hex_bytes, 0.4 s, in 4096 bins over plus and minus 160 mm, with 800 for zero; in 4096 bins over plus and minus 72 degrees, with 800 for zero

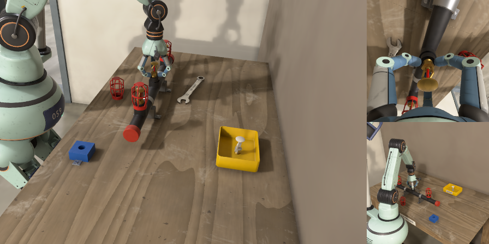R -77 551 1150, 0 100 0, -94 0 35, 30, tips 0 -23 132, 20 12 133, -20 11 133. Base. Camera 1471, 4 55 83, 100 -7 0

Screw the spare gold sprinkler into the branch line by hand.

8007FD7FC800800828DDF8008468007CA7D77FE8497D6800800800800
